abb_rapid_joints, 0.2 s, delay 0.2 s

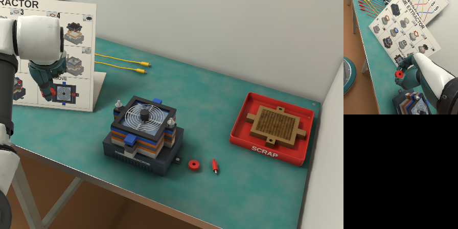R joints -10 44 134 54 -75 -11, 358 -255 194, 0 -1 -100, 73 68 0, 19, tips 15 30 124, 24 64 125, 5 65 125, -10 43 56, -22 42 51. Torso joints 451. Base. Camera -126 -735 733, 68 25 -69, 39 -92 6
MoveAbsJ [-9.7,44.3,134.0,54.3,-75.4,-11.5], vmax, fine, tool0;
g_MoveTo 19.0;
Set_thumb [15.1,30.4,123.8];
Set_index [23.6,63.9,125.1];
Set_middle [5.5,64.7,124.7];
Set_ring [-9.9,42.8,56.3];
Set_little [-22.0,41.7,51.0];
Set_torso [450.7];
Set_base [0.0,0.0,0.0];

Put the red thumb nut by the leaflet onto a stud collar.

MoveAbsJ [1.5,51.9,117.6,78.1,-78.3,-37.2], vmax, fine, tool0;
g_MoveTo 4.0;
Set_thumb [17.0,47.8,118.3];
Set_index [22.6,54.4,122.2];
Set_middle [5.7,55.6,121.0];
Set_ring [-10.0,42.6,56.3];
Set_little [-21.5,41.3,51.9];
